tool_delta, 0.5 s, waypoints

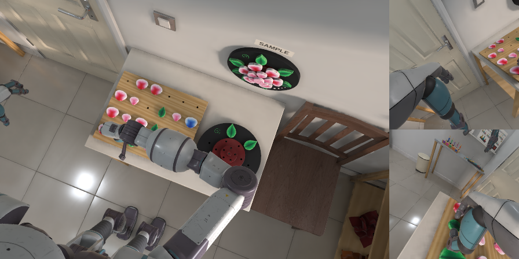R -343 1385 291, 0 100 0, -89 0 45, 18, tips 24 31 134, 25 85 136, 9 54 93. L -702 1176 370, 0 100 1, -36 1 -93, 119, tips 22 14 152, 30 -130 154, 6 -130 154. Base. Camera 1412, 0 97 23, 100 0 0

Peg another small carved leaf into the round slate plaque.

R500500503500500500494t500504500i501495500m500500500 L500500500
